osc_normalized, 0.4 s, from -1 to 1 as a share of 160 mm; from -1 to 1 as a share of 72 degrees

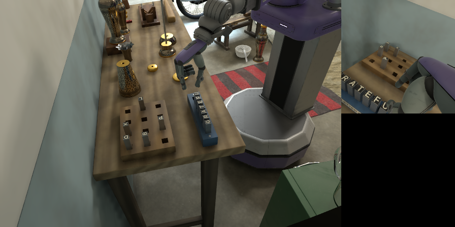R 676 250 107, 11 33 -94, 98 -18 6, 11, tips 15 26 122, 15 69 123, 7 34 82, -9 31 75, -18 31 67. Base. Camera 970 783 564, -27 -67 -69, -89 45 -9

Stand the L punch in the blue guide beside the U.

[0.314, -0.133, 0.003, -0.206, -0.007, 0.374, 0.76, 0.000, 0.000, 0.000, 0.000, 0.000, 0.000, 0.000, 0.008, 0.013, 0.000, 0.000, 0.000, 0.000, 0.000, 0.000, 0.000, 0.000, 0.000]
